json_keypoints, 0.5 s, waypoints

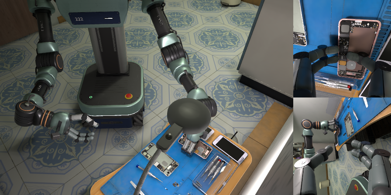R 607 21 541, 4 91 -41, 25 -41 -88, 40, tips 0 -29 145, 12 28 146, -12 28 146. L 611 414 397, 10 -8 -99, -75 64 -12, 15, tips 0 18 130, 12 -14 132, -12 -14 132. Camera 1089 231 1211, -70 0 -72, 2 100 -2
{"right": {"points": [602.2, -87.9, 590.4, 599.7, 33.6, 567.5, 614.4, 9.2, 514.8], "thumb": [0.0, -29.2, 145.2], "index": [11.5, 27.9, 146.1], "middle": [-11.5, 27.8, 146.4]}, "left": {"points": [599.2, 423.1, 515.8, 597.8, 425.2, 394.6, 623.9, 402.9, 398.8], "thumb": [0.0, 17.6, 129.7], "index": [11.5, -14.1, 131.6], "middle": [-11.5, -14.1, 131.9]}}

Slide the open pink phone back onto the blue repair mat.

{"right": {"points": [602.2, -88.2, 590.3, 599.7, 33.4, 567.6, 614.5, 8.9, 514.7], "thumb": [0.0, -29.3, 145.1], "index": [11.5, 28.1, 146.1], "middle": [-11.5, 27.9, 146.3]}, "left": {"points": [597.8, 422.6, 505.0, 603.2, 420.2, 384.7, 618.5, 407.1, 387.4], "thumb": [0.0, 10.4, 125.6], "index": [11.5, -7.8, 128.3], "middle": [-11.5, -7.7, 128.6]}}
